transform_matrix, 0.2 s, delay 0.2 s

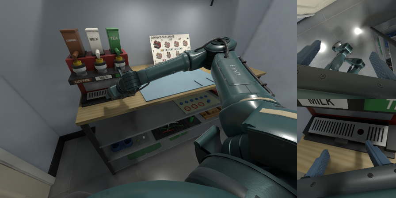R 566 -149 69, 77 15 -62, 22 -97 3, 80. L 340 400 193, 0 -1 -100, 64 -76 1, 110. Base. Head -34 38. Camera 101 -48 373, 65 -44 -62, -56 -83 0
right matrix: 0.600 0.221 0.769 0.566 0.161 -0.975 0.155 -0.149 0.784 0.031 -0.621 0.069; gripper: 0.080
left matrix: 0.764 0.645 0.002 0.340 0.645 -0.764 -0.008 0.400 -0.004 0.007 -1.000 0.193; gripper: 0.110
base: 0.000 0.000 0.000
head: -0.593 0.663

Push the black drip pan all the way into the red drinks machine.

right matrix: 0.634 -0.082 0.769 0.573 -0.041 -0.996 -0.073 -0.125 0.772 0.015 -0.635 0.068
left matrix: 0.764 0.645 0.002 0.340 0.645 -0.764 -0.009 0.400 -0.004 0.008 -1.000 0.193
head: -0.591 0.662
